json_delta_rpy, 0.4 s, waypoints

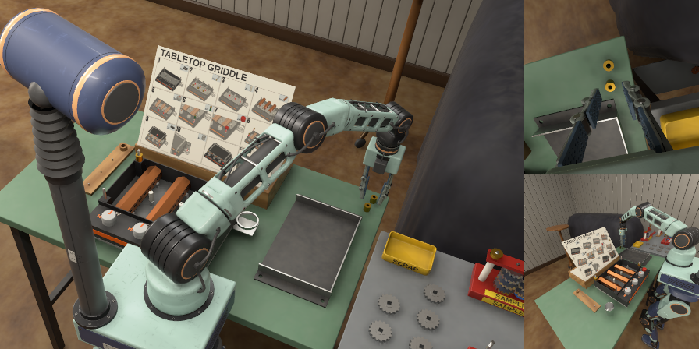R 619 -321 68, 0 0 -100, -4 -100 0, 40. Base. Camera -592 -338 1241, 69 20 -70, 35 -93 8

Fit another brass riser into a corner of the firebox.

{"arm": {"position": {"x": -1.0, "y": 3.1, "z": -37.4}}, "base": {"forward": -0.1, "left": 0.1, "turn_left": 0.0}}
